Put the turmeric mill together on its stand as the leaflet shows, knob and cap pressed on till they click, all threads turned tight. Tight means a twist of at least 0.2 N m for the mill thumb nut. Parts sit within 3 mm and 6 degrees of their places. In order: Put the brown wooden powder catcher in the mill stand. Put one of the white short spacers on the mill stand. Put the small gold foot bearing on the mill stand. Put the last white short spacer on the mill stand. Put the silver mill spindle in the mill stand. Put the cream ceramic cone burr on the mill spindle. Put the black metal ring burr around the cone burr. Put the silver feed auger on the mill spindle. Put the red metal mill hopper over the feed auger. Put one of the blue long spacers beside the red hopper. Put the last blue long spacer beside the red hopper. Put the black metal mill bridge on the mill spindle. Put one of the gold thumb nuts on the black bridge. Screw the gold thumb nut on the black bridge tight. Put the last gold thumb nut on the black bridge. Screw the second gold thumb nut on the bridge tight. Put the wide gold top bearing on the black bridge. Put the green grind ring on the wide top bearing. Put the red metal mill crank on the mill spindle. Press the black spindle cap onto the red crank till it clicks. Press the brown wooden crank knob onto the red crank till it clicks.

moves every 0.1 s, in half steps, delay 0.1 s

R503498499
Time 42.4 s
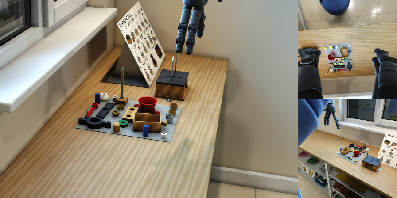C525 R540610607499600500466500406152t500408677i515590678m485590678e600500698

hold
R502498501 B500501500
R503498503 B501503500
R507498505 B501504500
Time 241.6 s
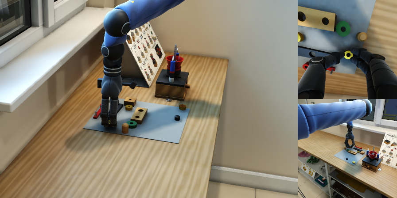C525 R477693624499600500490500401015t500481676i515518677m485518678e561569684

Rt500505498i500496499m500496499
Rt500499500i500499500m500499500
Rt500498500i500501500m500501500
Rt500497500i500503500m500503500
Rt500497500i500504500m500504500
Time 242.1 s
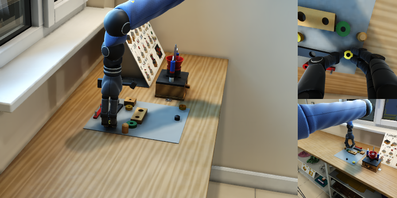C525 R477693624499600500490500401018t500479676i515519678m485519678e561569684

Rt500494500i500507500m500507500
Rm500505500
hold
hold
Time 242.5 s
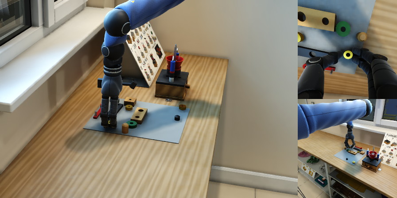C525 R477693624499600500490500401030t500473676i515525678m485525678e561569684

Rm500501500
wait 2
R503492499
R503484499
R501480498
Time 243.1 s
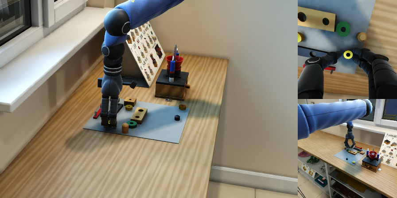C525 R477692624499600500490500401032t500472676i515526678m485527678e561568684

R501480498
hold
hold
hold
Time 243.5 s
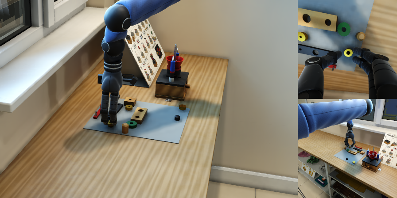C525 R477690625499600500490500401032t500472676i515526678m485527678e561567684

hold
Rt500499500
Rt500490504i500509503m500509503
Rt500470507i500529506m500525505
Rt500453504i500551503m500548503
Rt500449497i500552498m500550498
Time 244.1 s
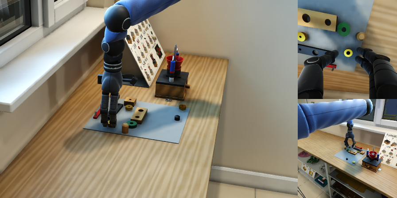C525 R477690624499600500490500401083t500446683i515552684m485550683e561567684

Rt500463494i500534495m500536496
Ri500519495m500522495
Rt500492497
hold
